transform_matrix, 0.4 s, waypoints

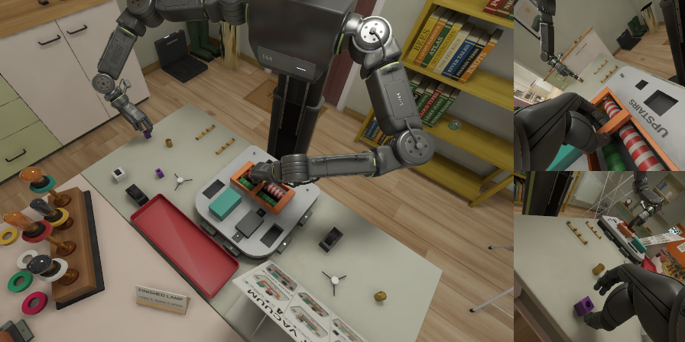R 385 -453 55, 0 0 -100, 2 100 0, 36, tips 13 15 104, 20 64 106, 5 64 106, -8 34 55, -18 33 50. L 406 80 101, 2 -2 -100, 21 98 -2, 9, tips 13 -28 104, 19 -50 105, 5 -50 105, -9 -35 47, -18 -35 43. Base. Camera 833 251 813, -52 -24 -82, -47 88 4
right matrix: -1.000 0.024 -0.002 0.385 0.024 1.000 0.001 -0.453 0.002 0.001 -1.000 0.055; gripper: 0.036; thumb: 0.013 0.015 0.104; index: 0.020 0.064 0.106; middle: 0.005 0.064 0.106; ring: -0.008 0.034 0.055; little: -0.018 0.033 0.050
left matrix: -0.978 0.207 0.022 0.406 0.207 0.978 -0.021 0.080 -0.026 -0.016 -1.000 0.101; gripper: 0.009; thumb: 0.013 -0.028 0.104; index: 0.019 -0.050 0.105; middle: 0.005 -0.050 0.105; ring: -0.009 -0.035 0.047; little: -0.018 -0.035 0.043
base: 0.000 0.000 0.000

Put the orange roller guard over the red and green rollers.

right matrix: -1.000 0.024 -0.005 0.385 0.024 1.000 0.004 -0.453 0.006 0.004 -1.000 0.054; gripper: 0.035; middle: 0.005 0.063 0.105; little: -0.018 0.033 0.049
left matrix: -0.978 0.207 -0.041 0.406 0.207 0.978 -0.010 0.080 0.038 -0.018 -0.999 0.091; gripper: 0.000; thumb: 0.014 -0.043 0.099; index: 0.018 -0.041 0.102; middle: 0.005 -0.042 0.101; little: -0.018 -0.034 0.043
